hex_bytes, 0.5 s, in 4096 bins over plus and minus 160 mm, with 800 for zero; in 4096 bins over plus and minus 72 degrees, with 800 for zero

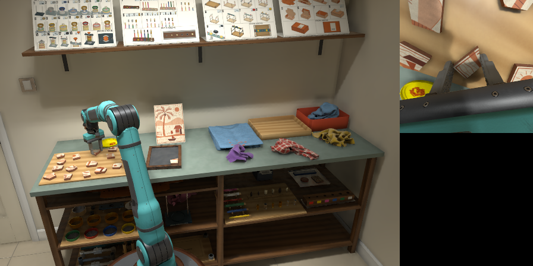R -637 867 1676, 0 100 0, -68 0 -73, 48. Base. Camera 905, -1 42 91, 100 3 0

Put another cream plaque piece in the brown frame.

C426506B57FB7F8C709D0800800800
